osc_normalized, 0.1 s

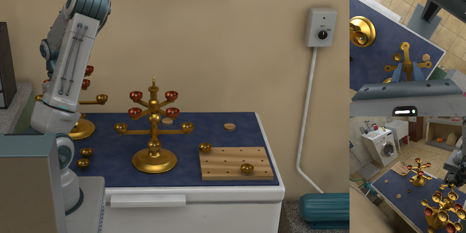R 431 13 197, -17 -11 -98, -57 82 1, 26. Base. Camera -1047 -278 1019, 87 -4 -49, -4 -100 1

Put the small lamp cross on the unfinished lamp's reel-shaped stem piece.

[0.042, -0.112, 0.080, -0.002, 0.005, -0.052, 1.00, 0.000, 0.000, 0.000]
